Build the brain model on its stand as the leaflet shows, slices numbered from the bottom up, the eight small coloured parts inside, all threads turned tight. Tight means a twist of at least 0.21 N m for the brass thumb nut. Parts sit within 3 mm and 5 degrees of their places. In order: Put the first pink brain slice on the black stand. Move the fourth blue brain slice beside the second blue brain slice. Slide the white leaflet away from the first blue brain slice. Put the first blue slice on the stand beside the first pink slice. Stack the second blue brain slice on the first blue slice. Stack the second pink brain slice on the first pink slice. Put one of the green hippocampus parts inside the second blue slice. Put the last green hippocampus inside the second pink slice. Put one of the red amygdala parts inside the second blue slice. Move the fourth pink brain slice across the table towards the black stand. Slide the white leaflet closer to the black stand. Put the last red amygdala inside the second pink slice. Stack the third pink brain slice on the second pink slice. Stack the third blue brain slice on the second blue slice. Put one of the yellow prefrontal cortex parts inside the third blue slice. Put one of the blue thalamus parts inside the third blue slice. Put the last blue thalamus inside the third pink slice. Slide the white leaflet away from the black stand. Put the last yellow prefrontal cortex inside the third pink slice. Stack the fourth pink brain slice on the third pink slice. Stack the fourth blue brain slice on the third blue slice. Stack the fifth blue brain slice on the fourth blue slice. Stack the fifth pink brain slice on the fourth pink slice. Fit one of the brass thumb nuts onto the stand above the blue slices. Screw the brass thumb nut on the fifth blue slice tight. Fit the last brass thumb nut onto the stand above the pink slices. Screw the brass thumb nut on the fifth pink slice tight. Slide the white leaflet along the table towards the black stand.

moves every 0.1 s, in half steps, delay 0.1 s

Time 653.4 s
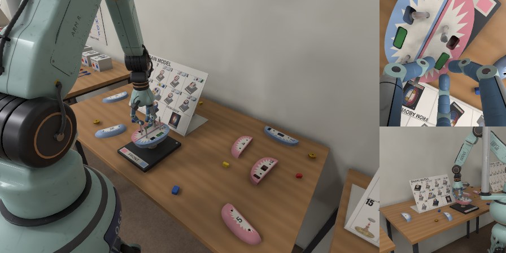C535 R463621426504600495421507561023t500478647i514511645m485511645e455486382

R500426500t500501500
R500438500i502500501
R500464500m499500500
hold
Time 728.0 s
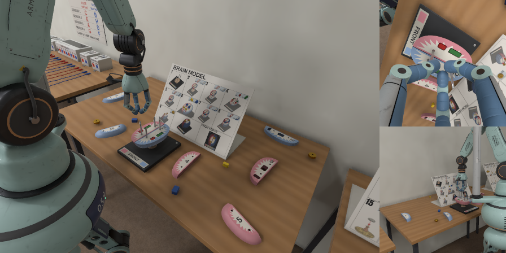C535 R458604418500600500563500578003t500489645i507504644m492504644e441471371

hold
hold
Ri502501501m498501501
hold
hold
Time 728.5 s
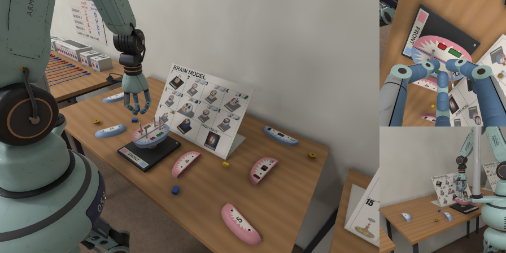C535 R458604418500600500563500578011t500486646i512507647m488507647e441471371

R500522500
R500546500
R500562500
R500566500
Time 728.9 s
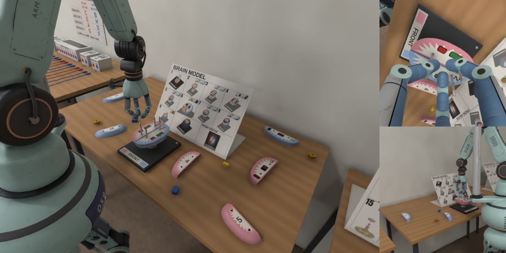C535 R458611418500600500563500578011t500486646i512507647m488507647e443473374

R500554500
R500538500
R500520500
hold
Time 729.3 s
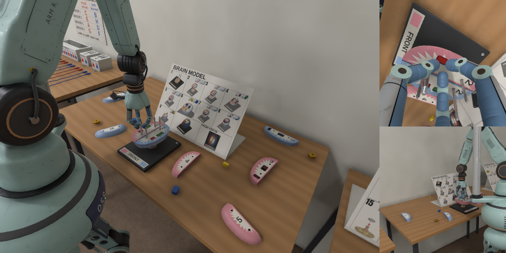C535 R458622418500600500563500578011t500486646i512507647m488507647e448480384

hold
hold
R499502499
R500506500
R500508500
